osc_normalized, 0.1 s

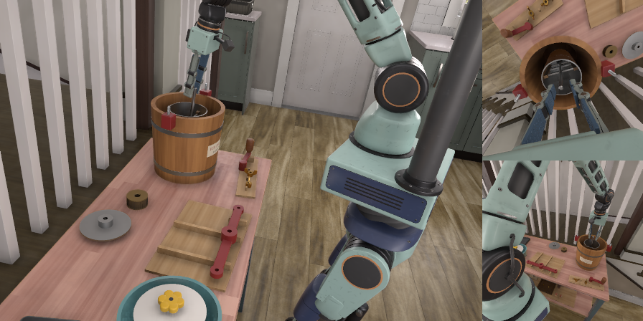R 600 -16 282, 18 5 -98, -21 98 1, 36. Base. Camera -119 916 685, 43 -77 -47, -84 -54 11

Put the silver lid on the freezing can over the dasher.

[-0.010, 0.037, 0.090, -0.001, 0.011, 0.014, 0.48, 0.000, 0.000, 0.000]
